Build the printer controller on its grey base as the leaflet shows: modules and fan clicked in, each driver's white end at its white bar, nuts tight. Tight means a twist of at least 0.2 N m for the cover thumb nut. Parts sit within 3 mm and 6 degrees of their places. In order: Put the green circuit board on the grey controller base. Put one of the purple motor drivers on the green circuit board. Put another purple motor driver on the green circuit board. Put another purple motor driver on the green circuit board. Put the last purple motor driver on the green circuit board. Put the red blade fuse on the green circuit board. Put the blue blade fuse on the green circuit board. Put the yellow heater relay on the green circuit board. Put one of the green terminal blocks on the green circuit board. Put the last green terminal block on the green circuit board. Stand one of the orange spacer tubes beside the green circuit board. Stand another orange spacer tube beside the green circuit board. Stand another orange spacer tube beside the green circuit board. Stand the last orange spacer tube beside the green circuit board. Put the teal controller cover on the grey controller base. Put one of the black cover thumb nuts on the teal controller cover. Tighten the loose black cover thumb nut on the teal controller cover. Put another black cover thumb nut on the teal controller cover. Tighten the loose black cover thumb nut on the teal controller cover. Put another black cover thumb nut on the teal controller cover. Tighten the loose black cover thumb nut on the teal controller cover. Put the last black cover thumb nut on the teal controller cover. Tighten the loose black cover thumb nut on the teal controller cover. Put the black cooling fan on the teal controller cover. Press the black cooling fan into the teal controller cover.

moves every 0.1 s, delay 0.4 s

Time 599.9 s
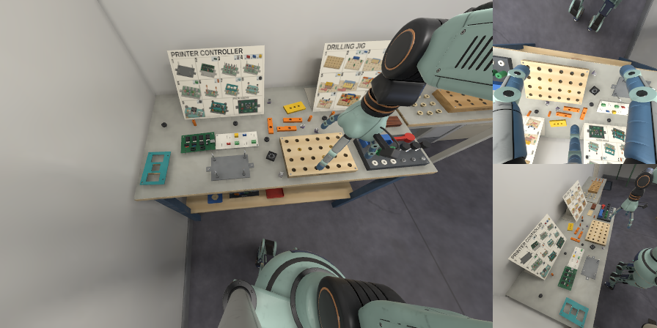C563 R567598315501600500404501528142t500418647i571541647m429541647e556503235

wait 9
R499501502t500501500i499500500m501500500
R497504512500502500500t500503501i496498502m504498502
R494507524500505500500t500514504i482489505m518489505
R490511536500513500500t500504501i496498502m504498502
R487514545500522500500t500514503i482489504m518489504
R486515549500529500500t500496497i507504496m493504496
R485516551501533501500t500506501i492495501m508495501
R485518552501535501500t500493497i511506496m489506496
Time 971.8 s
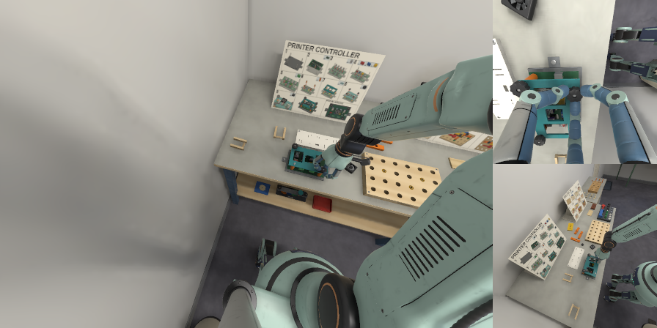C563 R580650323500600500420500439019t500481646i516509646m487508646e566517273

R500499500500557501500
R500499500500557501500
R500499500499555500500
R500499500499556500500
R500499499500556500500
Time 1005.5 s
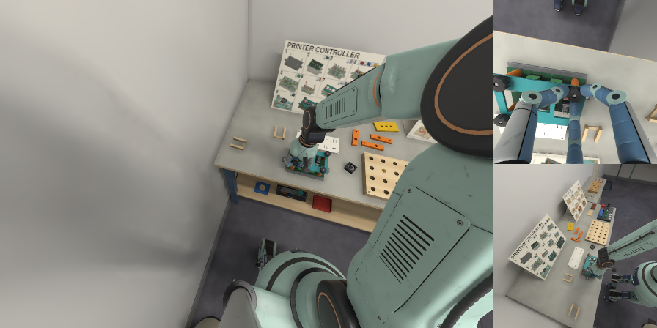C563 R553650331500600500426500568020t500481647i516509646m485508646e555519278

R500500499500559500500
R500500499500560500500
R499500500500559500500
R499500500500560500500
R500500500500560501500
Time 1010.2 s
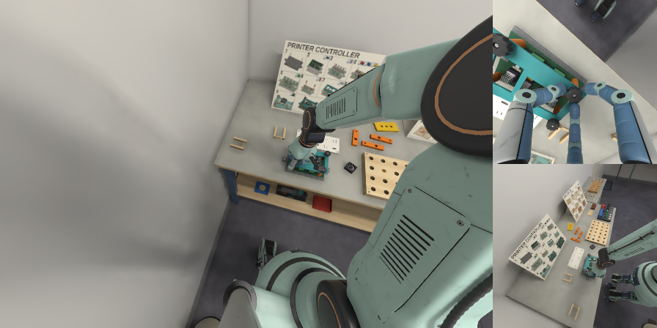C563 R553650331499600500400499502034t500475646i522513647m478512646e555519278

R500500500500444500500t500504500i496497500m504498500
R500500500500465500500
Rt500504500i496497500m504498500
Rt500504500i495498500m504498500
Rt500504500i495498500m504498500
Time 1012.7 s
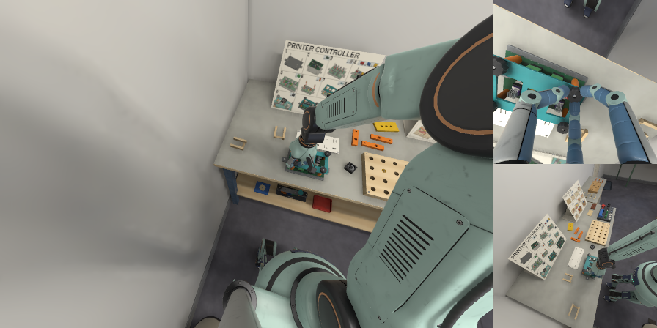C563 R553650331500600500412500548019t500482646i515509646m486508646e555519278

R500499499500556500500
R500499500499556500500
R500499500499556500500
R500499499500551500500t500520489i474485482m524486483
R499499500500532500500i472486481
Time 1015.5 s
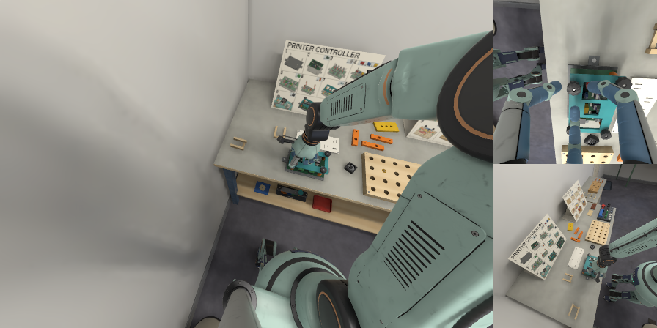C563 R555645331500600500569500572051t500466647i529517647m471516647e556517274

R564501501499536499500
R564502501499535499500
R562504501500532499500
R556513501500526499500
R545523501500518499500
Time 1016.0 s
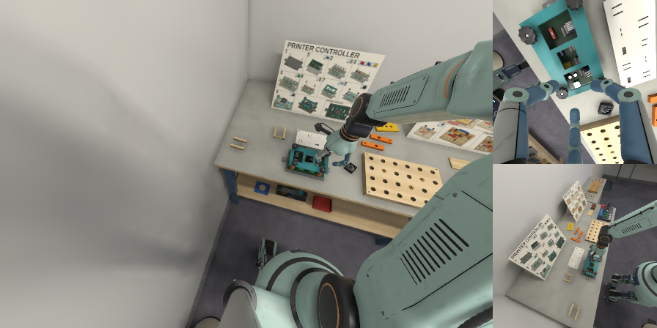C563 R585641331499600500596501528056t500464646i531518647m469518646e567517273

R525528501500510499500
R509527500
R500517500
R499506500
hold
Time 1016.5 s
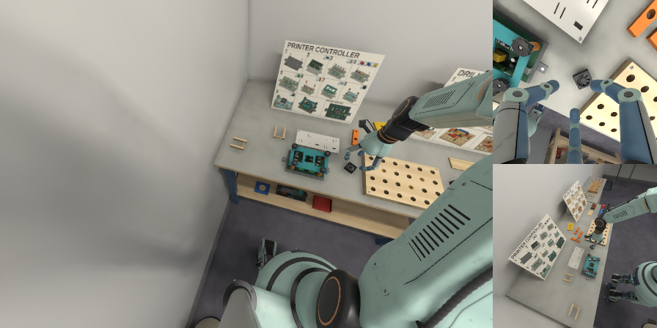C563 R615647331499600500597501476056t500464646i531518647m469518646e581525278

hold
R501509499
R501517499500501500500
R501518500
R501515500
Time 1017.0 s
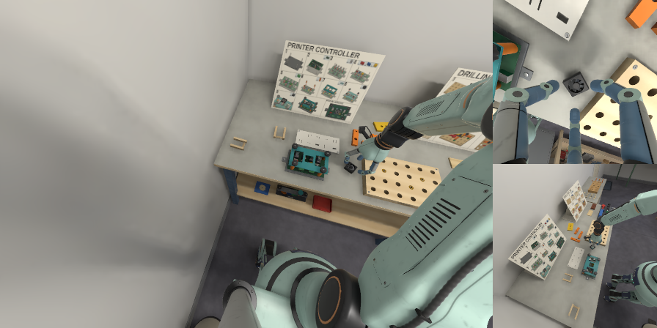C563 R618654331500600500596500473056t500464646i531518647m469518646e585529282

R500512500
R500508500
R500504500
hold
hold
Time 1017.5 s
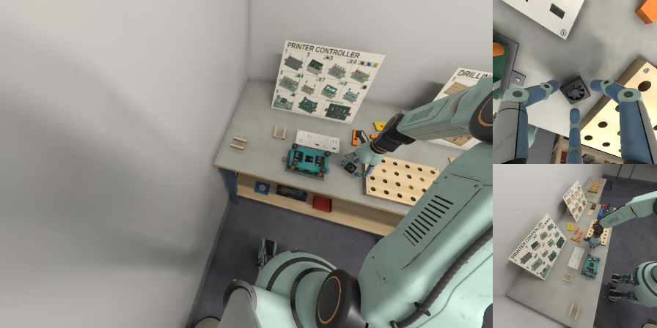C563 R618661331499600500596500472056t500464646i531518647m469518646e587533285

Rt500504500i495497499m504498500
hold
Rt500504500m504498500
Rt500504500i496498500m504498500
Rt500504500i496498500m504498500
Rt500501500m501499500
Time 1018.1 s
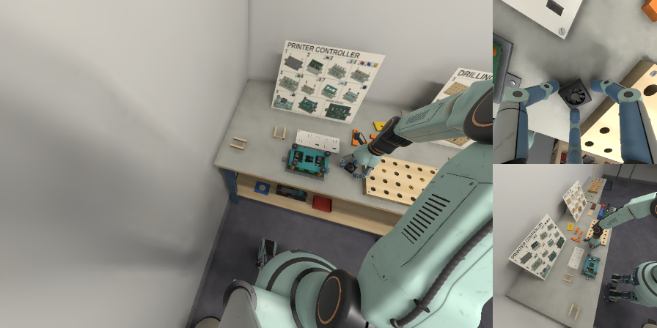C563 R618663331500600500596500472055t500465646i530517647m469518646e587534286

Ri499500500m501499500
Rt500504499i495497498m505496498
Rt500508498i491495497m510494497
Rt500510497i490494496m512493496
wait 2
R500495500m510493496
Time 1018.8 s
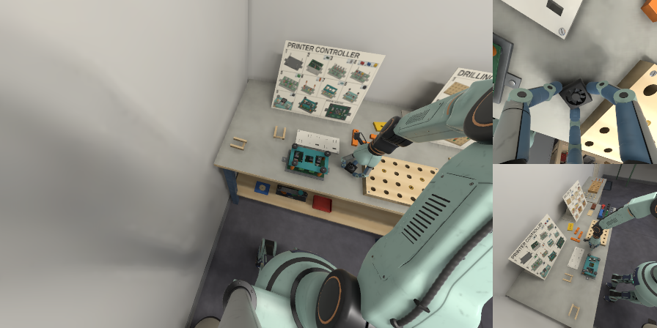C563 R618663331500600500596500472044t500469647i525514646m473516647e587534285

R500488500
R500479500
R499471500500501500500
R492463501500505500500
R482461502500511500500
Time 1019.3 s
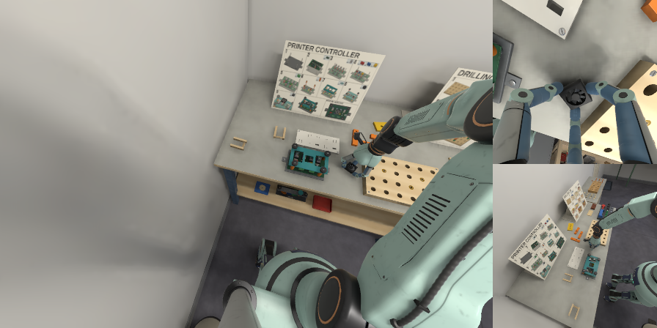C563 R618663331500600500596500472042t500471646i524514646m475515646e587533285

R467467504500519500500
R454479505500527500500
R447491506499532500500
R446497507500535501500
R447500507500535501500
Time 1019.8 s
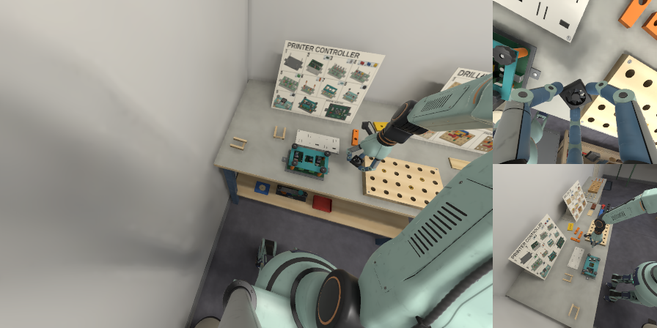C563 R615646331500600500593500464042t500471646i524514646m475515646e581524278

R448501506500533500500
R450505506500529500500
R457510505500523501500
R473517503500515501500
R490520501500507501500
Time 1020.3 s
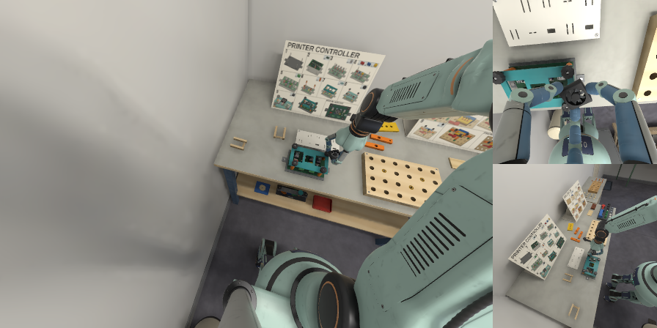C563 R588641335501600501558500418042t500471646i524513646m475515646e568518275

R499513500
R500504500500501500500
hold
hold
R502501502496499501500
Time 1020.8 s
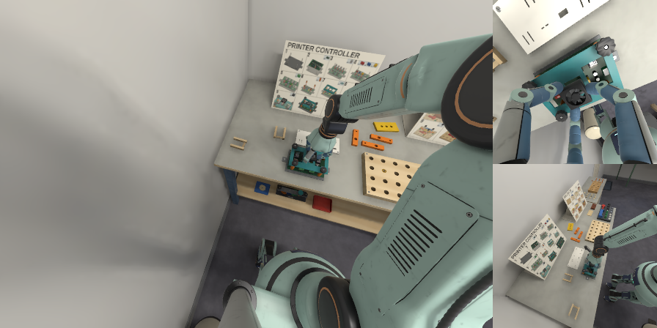C563 R570647337501600500525500403042t500471646i524513646m475515646e561520279

R503503504492499502500
R501504504493500502500
R500503501m509492496
R499502498
R499501498t500508497i492495497m509492496
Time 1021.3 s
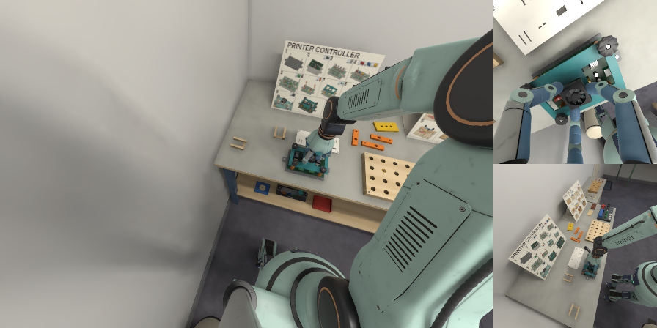C563 R570648337501600498525498403042t500471646i524513646m475515646e562522281

R500501500t500507498i495497499m509493497
R500502501
hold
hold
R500499501
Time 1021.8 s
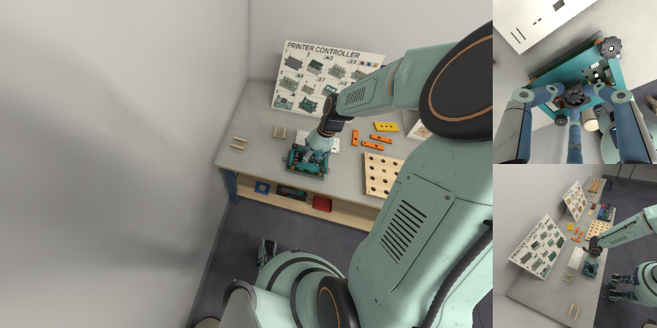C563 R570650338499600491525492403035t500473646i520511645m476513646e562524284

R500497500
R501499500499499499500
R502500499499498499500i493496497m510490495
R501502499
Rt500509497i492495496m511493495
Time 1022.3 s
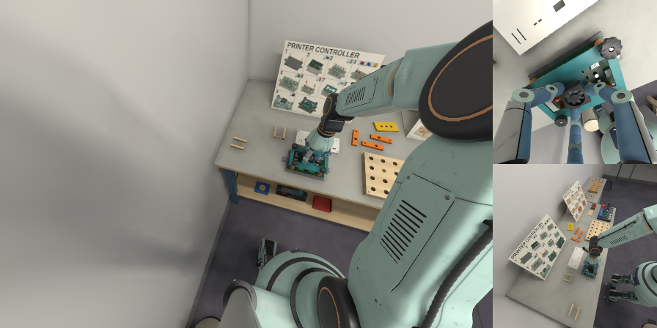C563 R570650338499600492525492403038t500472646i521512646m476515647e562524284

R499502499i493496497m510494496
R499503499
hold
R500503500499500500500
hold
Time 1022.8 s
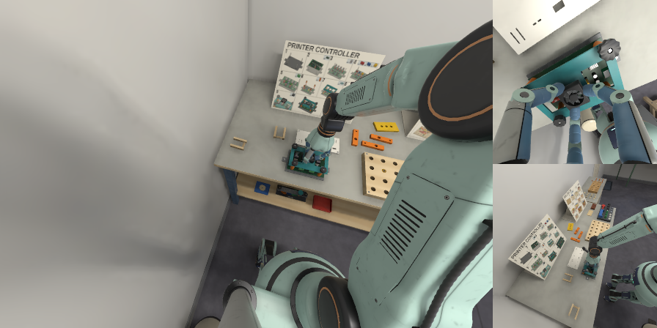C563 R570650338500600491526491404034t500473646i519511645m477514646e562524284

hold
R501501500499502500500m511490495
R502499501498504500500
R502500501498503500500
R501501500
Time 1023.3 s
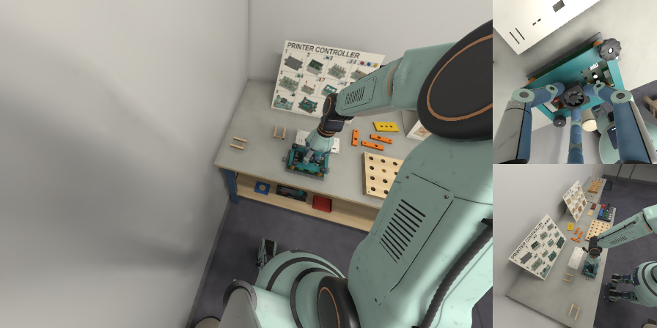C563 R570650338500600491526491404037t500473646i520512645m476516646e562525285

Rm510488495
R501501499
R502501500
hold
R501501502i493497498
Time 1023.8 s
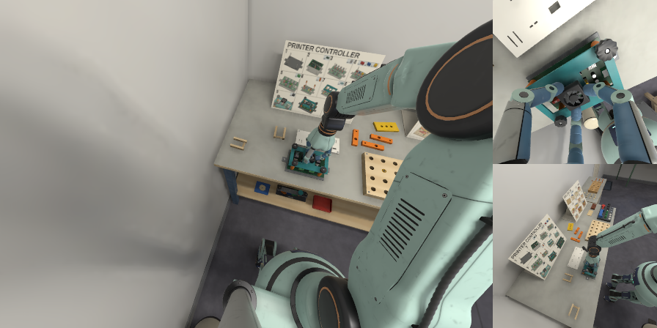C563 R571650338499599489523489403038t500472646i520512645m476517647e563525285

hold
R500500502
R499501502
hold
R499500501
R500500500i494495497m512492496
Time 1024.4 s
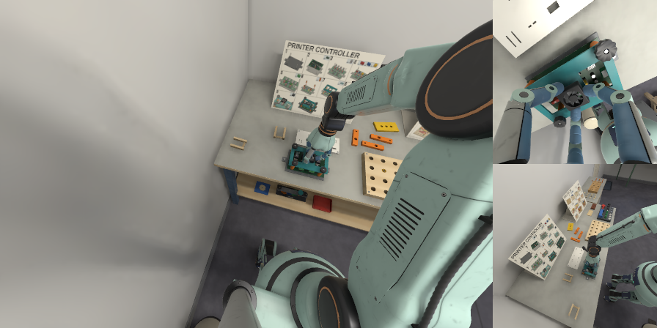C563 R571650338499599489523489403038t500472646i519512645m475516647e563525285

hold
hold
R500500501
hold
Ri492496496m511489494
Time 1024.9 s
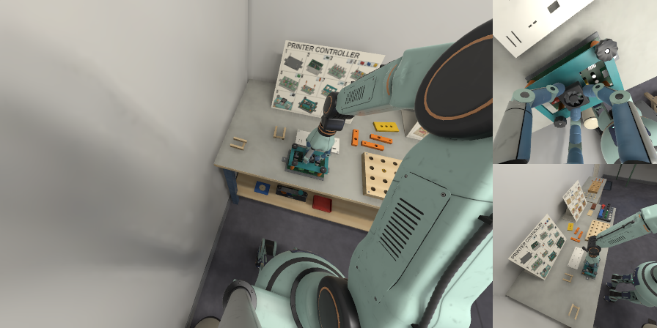C563 R571650338499599489523489403036t500473646i518512645m476515646e563525285

hold
hold
Rt500504499i496498499m506494498
Rt500499500i500500501m500500501
Rt500498500i502501500m499501500
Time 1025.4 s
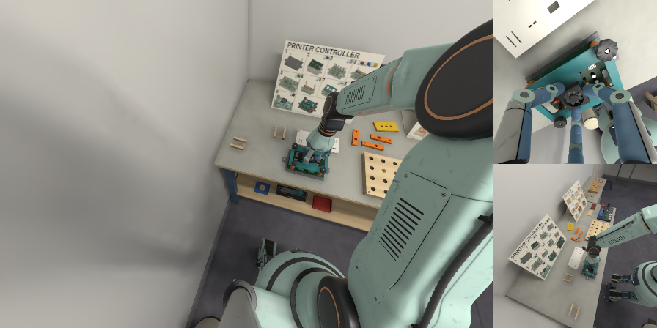C563 R571650338499599489523489403037t500473646i519512645m475517647e563525285

Rt500496500i504501500m497502500
Rt500492500i510505500m494502499
Ri511505500m493501499
Rm497499499
Ri504502501m499498500
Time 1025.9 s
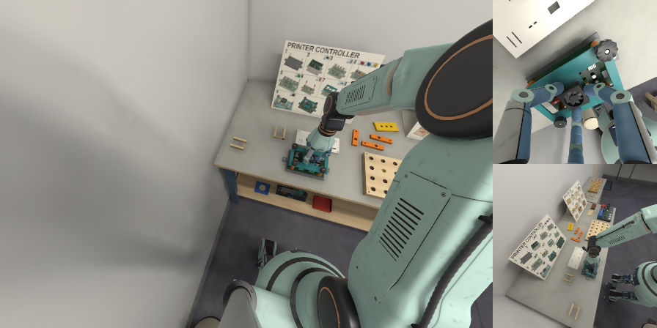C563 R571650338500599489523489403041t500471646i520513646m474519647e563525285

hold
Rm501499500
hold
hold
R501496500
R501492500
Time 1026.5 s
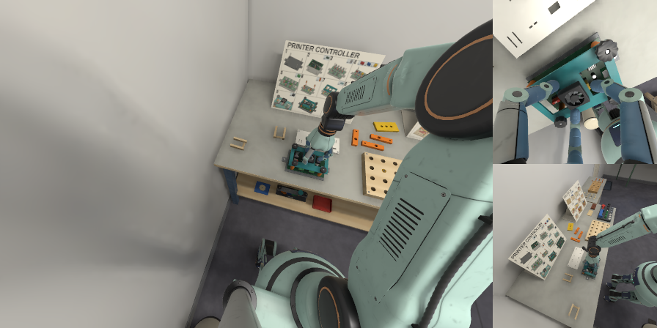C563 R571650338499599489523489403057t500464646i531518647m468518647e563525285

R500490500
R499491500t500505500i494497499m505497500
R499494500t500511500i489494499m510494500
Rt500511500i489494500m510494500
R500501499t500511500i490494500m510494500
Rt500503499i496497498m505497498
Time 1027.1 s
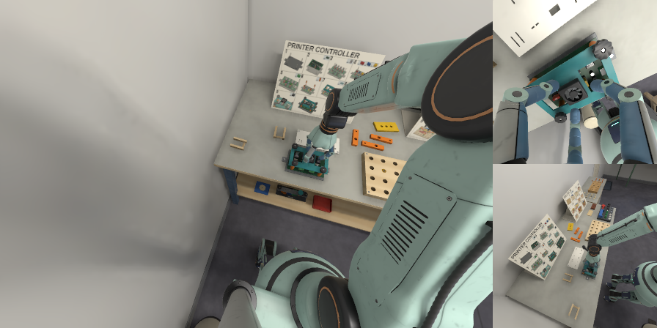C563 R571647338499599489523489403056t500464646i531518647m469518646e562524284

R499501499t500511496i486492493m514491493
Rt500503499i496497498m504497498
Rt500511496i486492494m513492494
R499500500t500498503i505503504m495503504
Rt500503499i497498499m503498499
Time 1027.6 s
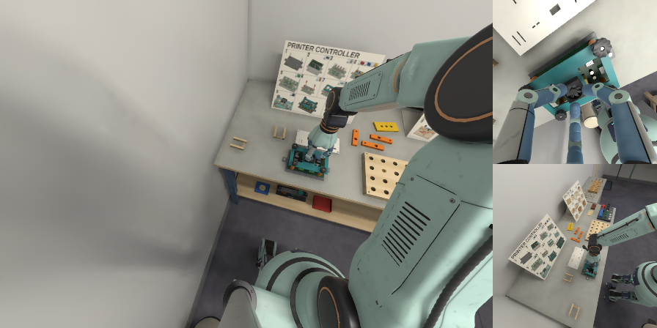C563 R571646337500599489523489403027t500477646i518511645m482511646e562523283

R499500499501500500500t500494503i509505505m492505505
R499500498506500499500
R500501498511500499500t500496502
R500502499509500500500
R500504499
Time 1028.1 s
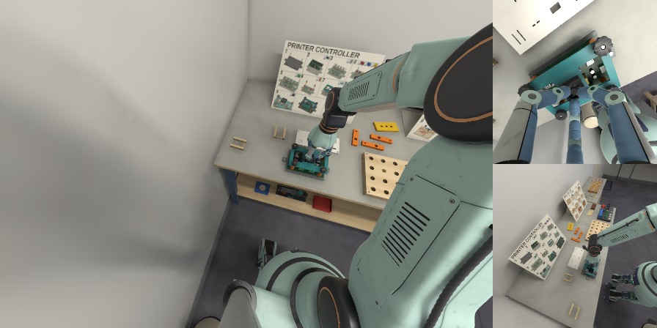C563 R570646337500599489523489403012t500484644i511506644m488506643e562523283

R500505500
R500506500
R500508500
R500510500
R500510500
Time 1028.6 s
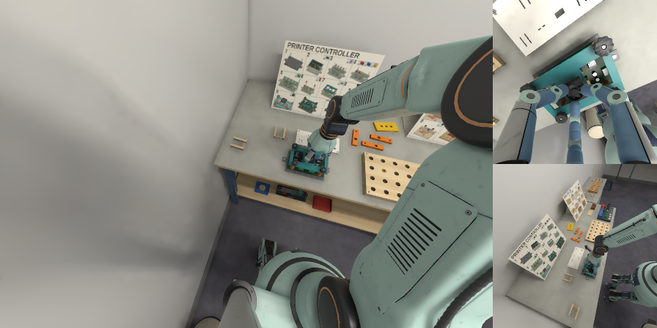C563 R570647337500600500523500403024t500480646i517510647m483510647e562520279

R500509500
R500506500t500502499i498499499m502499499
R500502500t500505498i493496497m507496497
R500498500t500509497i489493495m511493495
R500494500t500509496i488493494m512493494
R500494500t500495502i505503503m495503503
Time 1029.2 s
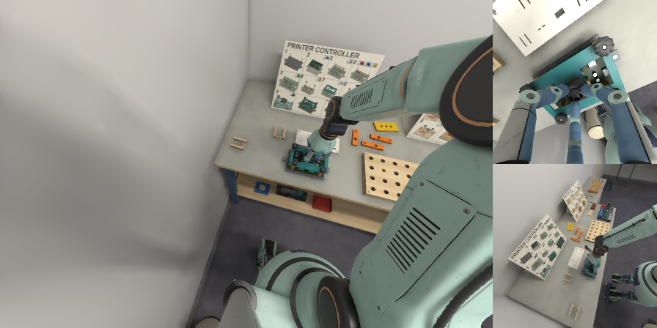C563 R570648337500600501523501403024t500480646i517510646m483510646e562521280

hold
hold
hold
hold
R500499500t500499500i502501500m498501500
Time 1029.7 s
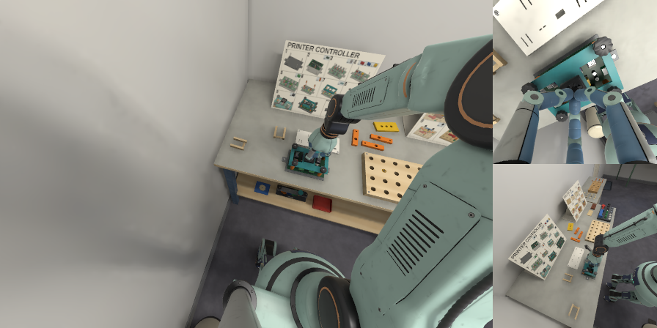C563 R570646337500600500523500403004t500488643i508504642m492504642e562520278

R500495500t500487500i512507500m488507500
R500490500t500481500i517510500m483510500
R500487500t500484500
R500488500
R500493500
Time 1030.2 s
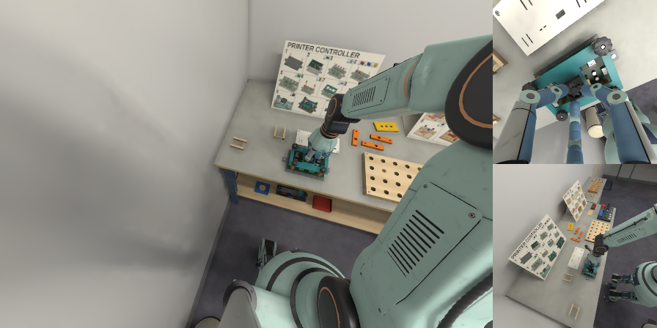C563 R570645337500600500523500403025t500479646i517510646m483510646e562520278

hold
hold
hold
R500502500t500512500i490494500m510494500
R500503500
